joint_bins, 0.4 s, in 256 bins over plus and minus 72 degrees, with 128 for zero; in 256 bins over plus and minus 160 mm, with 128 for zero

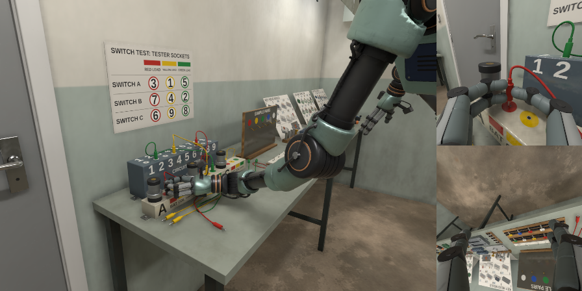R joints -3 11 138 1 -110 -92, 428 -293 223, 42 -15 -89, -6 98 -19, 126, tips 0 -75 146, 12 74 147, -12 74 147. L joints 11 10 51 87 64 29, 516 550 77, 37 93 0, 93 -37 -2, 5, tips 0 12 130, 12 -10 131, -12 -10 131. Torso joints 822. Base. Camera -226 696 420, 88 -39 -28, -40 -91 1

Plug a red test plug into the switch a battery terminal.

128 128 128 128 128 128 255 128 128 128 128 128 128 128 128 128 128 128 128 128 128 128 0 128 128 128 128 128 128 128 128 128 128 128 128 128
